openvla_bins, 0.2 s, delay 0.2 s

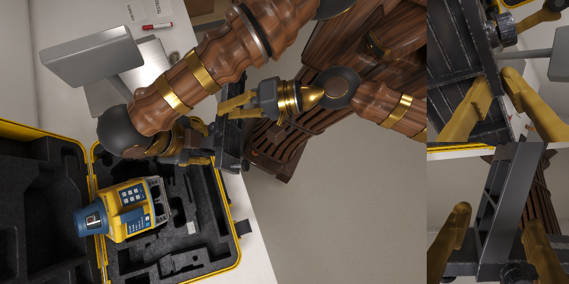R -24 6 463, 45 10 89, 2 -99 10, 56. L 27 -68 450, -85 11 51, -51 -30 -80, 8. Camera 760, 2 -26 -97

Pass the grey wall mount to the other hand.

129 128 130 128 128 128 143 128 128 128 128 128 128 0
